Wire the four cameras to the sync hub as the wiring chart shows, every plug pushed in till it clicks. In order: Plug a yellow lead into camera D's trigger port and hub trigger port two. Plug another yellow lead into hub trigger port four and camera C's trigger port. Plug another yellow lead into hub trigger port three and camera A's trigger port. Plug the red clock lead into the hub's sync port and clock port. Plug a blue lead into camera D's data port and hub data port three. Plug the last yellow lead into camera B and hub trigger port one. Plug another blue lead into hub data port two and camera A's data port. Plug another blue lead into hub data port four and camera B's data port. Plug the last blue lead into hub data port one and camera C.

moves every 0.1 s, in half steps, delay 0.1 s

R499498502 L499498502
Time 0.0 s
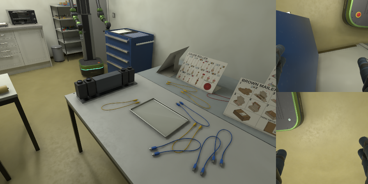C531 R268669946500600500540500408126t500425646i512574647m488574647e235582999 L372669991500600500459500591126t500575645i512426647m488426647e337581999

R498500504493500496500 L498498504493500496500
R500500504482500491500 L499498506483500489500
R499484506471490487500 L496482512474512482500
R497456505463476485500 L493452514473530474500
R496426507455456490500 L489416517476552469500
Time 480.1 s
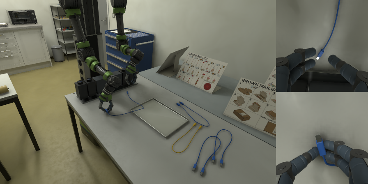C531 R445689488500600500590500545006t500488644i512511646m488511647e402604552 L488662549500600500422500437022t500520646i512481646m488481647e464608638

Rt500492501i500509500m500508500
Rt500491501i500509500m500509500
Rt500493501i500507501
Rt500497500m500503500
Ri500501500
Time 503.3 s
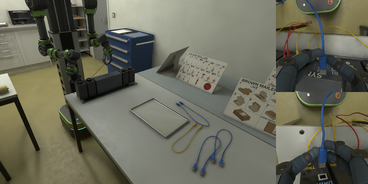C531 R372669558515598516567478571007t500488645i512511646m488513647e300613605 L429647614486598485581520555007t500515644i512493646m488490646e383613686

hold
L499498501
hold
hold
hold
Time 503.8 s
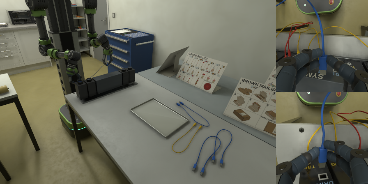C531 R372669557515598515566478572007t500488645i512511646m488513647e301613605 L429647614486598484581521555007t500515644i512493646m488490646e383613686

L500498500
L499498499
hold
R499500501
L499500501
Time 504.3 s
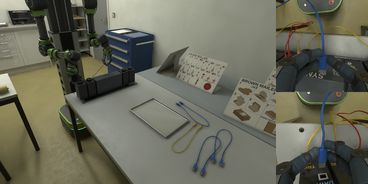C531 R372669557515598515566478572007t500488645i512511646m488513647e301613605 L429647613486598484581521555007t500515644i512493646m488490646e383613685

hold
hold
R506498497501500501500
R510498493504500501500
R515496490507500501500
R515496487507500501500
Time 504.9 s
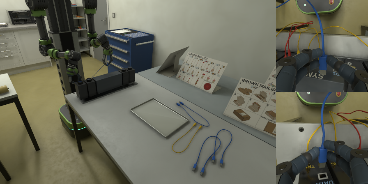C531 R373669557515598516567478571007t500488645i512511646m488513647e302613604 L429648613486598484581521555007t500515644i512493646m488490646e383613685

R514498488
R511498488
R510500490
R508498488
R508498488
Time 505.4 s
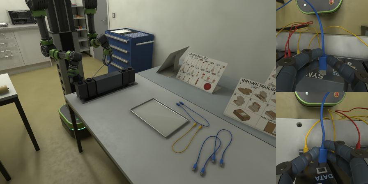C531 R376669554514597519567476571007t500488645i512511646m488513647e307614601 L429648613486598484581521555007t500515644i512493646m488490646e383613685

R507498490
R505500494
R504500496
hold
hold
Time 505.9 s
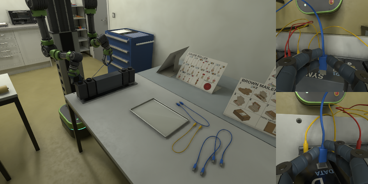C531 R378669552514597519567476571007t500488645i512511646m488514647e309614600 L429648613486598484581521555007t500515644i512493646m488490646e383613685

hold
R504498496
R505498491
R508498488
R508498488
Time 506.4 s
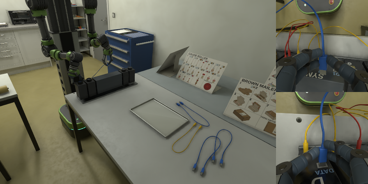C531 R378669551514597519567476571007t500488644i512511646m488514647e310614599 L429648613486598484581521555007t500515644i512493646m488490646e383613685

R511498488
R511496488
R509496487
hold
hold
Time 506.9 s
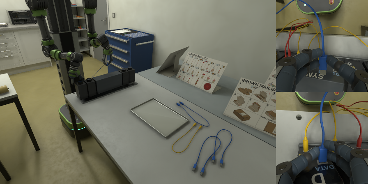C531 R379669550514597520567476571007t500488644i512511646m488514647e311613598 L429647614486598484581520555007t500515644i512493646m488490646e383613685

hold
hold
hold
R501498499500500500500t500514494i500489496m500487495 L491506492
R500498503t500506497i500496498m500494497 L482516481501502499500
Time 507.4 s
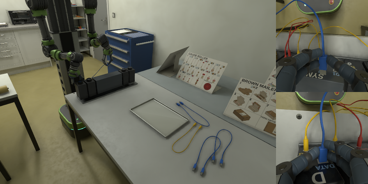C531 R379669550514597520567476571007t500488644i512511646m488514647e311613598 L429647614486598484581521555007t500515644i512493646m488490646e383613685

Rt500496500i500504500m500502499 L473532461
R499496501t500493501i500507500m500504500 L469546446504504498500
R493482504500502500500t500493501i500507500m500505500 L467558436504504498500
R486464512t500494501 L470564433504504498500
R474444528500500500500t500498500i500502500m500501500 L481564441503502497500
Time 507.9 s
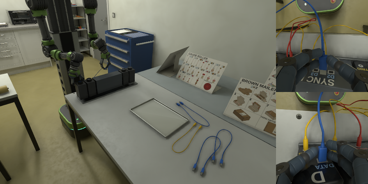C531 R379669550514597520567476570017t500482645i512517646m488517647e311613598 L424655605487598487582518554007t500515644i512493646m488490646e386613682

R462434541496498499500 L493560452
R442452530490498499500 L503550467
R425484509484500499500 L508538477
R426514488480502501500 L505522489
R438526478480500501500
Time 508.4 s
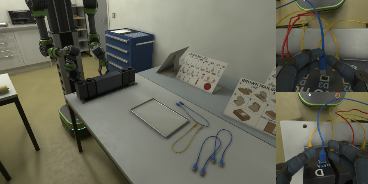C531 R370658555514598515567479572021t500480645i512519646m488518647e301613604 L422668595488599489583517553007t500515644i512493646m488490646e389613674

R464520483486500500500 L500502500
R481510491
hold
R499500501
hold
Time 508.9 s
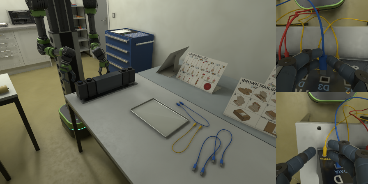C531 R362662551514599506567486573021t500480645i512519646m488518647e295612609 L423669594488599488583517553007t500515644i512493646m488490646e389613673

L501498501
L507498498500500503500
L514496494500498506500
L515496490
L514498488
L510498490
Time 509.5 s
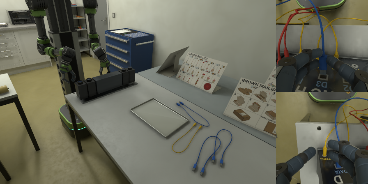C531 R362662551514599506567486573021t500480645i512519646m488518647e295612609 L425669593485598488582519554007t500515644i512493646m488490646e390613671

L505498491
L504498493
L504498496
L504498496
hold
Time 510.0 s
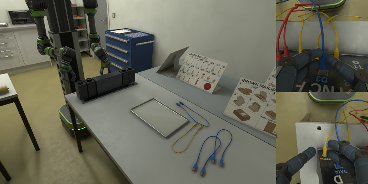C531 R362662551514599506567486573021t500480645i512519646m488518647e295612609 L426669591485598489582519554007t500515644i512493646m488490647e391613669

hold
hold
hold
hold
L503498497
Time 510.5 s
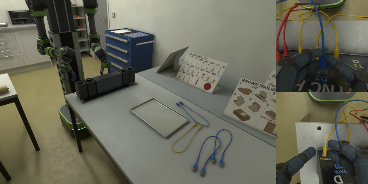C531 R362662551514599506567486573021t500480645i512519646m488518647e295612609 L426669590485598489582519554007t500515644i512492646m488490647e391613668

L505498494
L508498491
L510498490
L510498487
L511498486
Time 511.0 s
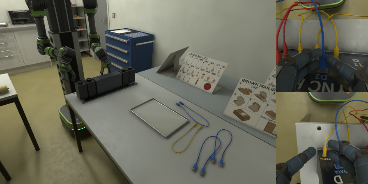C531 R362662551514599506567486573021t500480645i512519646m488518647e295612609 L427669590485598489582519554007t500515644i512492646m488489647e391613667

hold
L508498491
hold
hold
R498490496500510500500m500501500 L503498497t500487495i500510495m500512495
R497480489499522499500 L500498500500500500500t500494498i500502498m500504498
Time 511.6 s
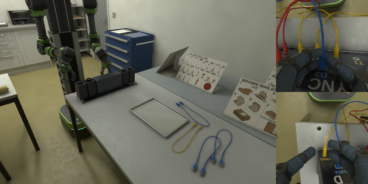C531 R361662552514599506567486573021t500480645i512519646m488518647e295612609 L428669589485598489582519554007t500515644i512492646m488489647e392613666

R503466470496540496500 Lt500501501i500493500m500496500
R510456449490554490500 L499496501t500504501i500490500m500493500
R518444426481568479500 L494480503t500504501i500490501m500493500
R520440409472574468500 L488462510500502500500t500504501i500491501
R520438403470580458500 L477440528499502499500t500502500i500497500m500498500
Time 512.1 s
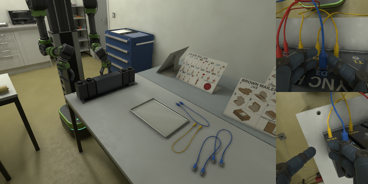C531 R364653541522597492588484545021t500480645i512519646m488519647e300613607 L428667589485598489582519554019t500519645i512483647m488483647e392613666

R517442406473582453500 L472420539496504499500m500499500
R516448413480582448500 L488396522490512493500
R513452422486582445500 L511376491483522489500
R515458429495582444500 L535368456484530485500
R512464437500578445500 L548374441488532486500
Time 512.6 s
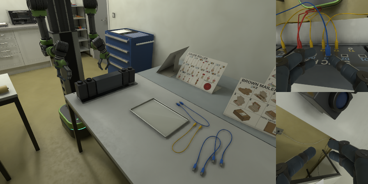C531 R368641520539581457588453492021t500480645i512519646m488519647e305613603 L426646592488598483587518545022t500520645i512481646m488481647e390613671

R507476457503554462500 L537414452495524490500
L519456477
hold
hold
hold
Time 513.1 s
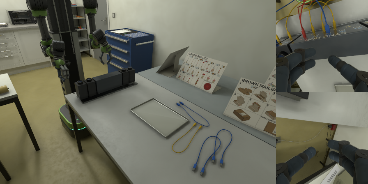C531 R369637513541573445570436467021t500480645i512519646m488519647e307614601 L432632584491598482593515533022t500520645i512481646m488481647e393612662

hold
hold
R501500499 L500502500
hold
L499500501
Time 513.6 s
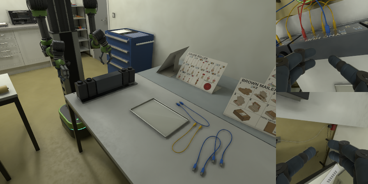C531 R370638513541573445570436467021t500480645i512519646m488519647e307614601 L432633584491598482593515533022t500520645i512481646m488481647e393612662

hold
R500500503
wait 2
Rt500497501i500503501m500503501
Rt500484505i500516505m500516504
Rt500465505i500531504m500535504
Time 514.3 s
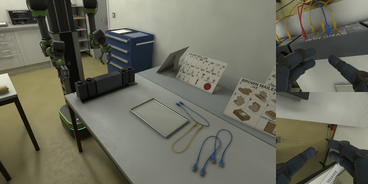C531 R370638513541573445570436467024t500479646i512520647m488520647e307614601 L432633584491598482593515533022t500520645i512481646m488481647e393612662

Rt500453500i500543501m500542501
Rt500463496i500536497m500540496
Rt500477495i500524496
Rt500489496i500515496
Rt500494499
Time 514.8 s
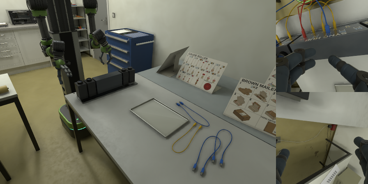C531 R370638513541573445570436468120t500430647i512565649m488569648e307614601 L432633584491598482593515533022t500520645i512481646m488481647e393612662

hold
Rt500499500 Lt500503501i500498501m500497501
Lt500516504i500484504m500484504
Lt500535505i500467505m500469504
Lt500546500i500453500m500454500
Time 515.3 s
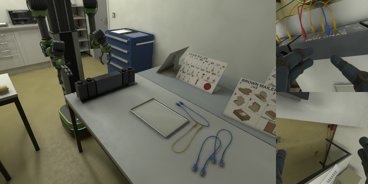C531 R370638513541573445570436468126t500425646i512574646m488573647e307614601 L432633584491598482593515533039t500529648i512473649m488473649e393612662

Lt500537497i500463497m500463497
Lt500524495i500474495m500473495
hold
hold
hold
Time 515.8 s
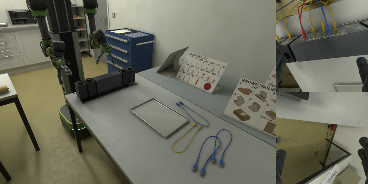C531 R370638513541573445570436468126t500425645i512574646m488573647e307614601 L432633584491598482593515533126t500574646i512427647m488427647e393612662

R501486484505528480500t500509500i500491500m500492500 L518456475498514496500t500492500i500508500m500508500
R505476466510556460500t500512500i500488500m500489500 L537414447498526490500t500489500i500512500m500512500
R507468452518576446500t500511500i500488500m500489500 L554382425495532487500t500489499m500511499
R511470447525578444500t500511499i500489499m500490499 L558376420498532487500t500490499i500509499m500510499
R512466446529578445500t500511500i500489500m500490500 L561374420498530490500t500489499i500510499m500511499
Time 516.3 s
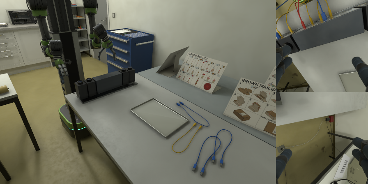C531 R371634506538568437539427444108t500437646i512561647m488562647e309613598 L438619575493598481598510519108t500563646i512438647m488439647e397610652

R511466447535578448500t500511500i500489500m500489500 L561372423498530490500t500488500i500510499m500512500
R511464444540578452500t500505500i500494500m500495500 L560372425498528493500t500488500i500511500m500513500
R511460439544576453500t500504500i500496500m500496500 L560372425498528493500t500487496i500512498m500513495
R513458430548576457500m500499500 L561372423501526496500t500488491i500513493m500513490
R515454423553574464500t500508500i500494500m500494500 L561374423503528497500t500486485i500513488m500513485
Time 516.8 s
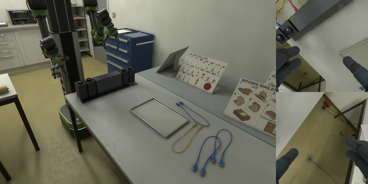C531 R374626493527574438472445422085t500448646i512550646m488551647e316612585 L452591557495598482600504497071t500545643i512455646m488458644e410596627

R517448415559574473500t500502500i500498500m500499500 L560376425506526503500t500488488i500512487m500511489
R520442406562574481500t500508500i500494500m500493500 L557380427507524504500t500489492i500511490m500510493
R522440400565574492500t500498500i500503500m500501500 L552390433512522508500t500489497i500510495m500510498
R521438399567572502500t500497500i500503500 L546404442513520510500t500494499i500510498m500506499
R521442405565566512500 L540422455512516508500t500495500i500505500m500505500
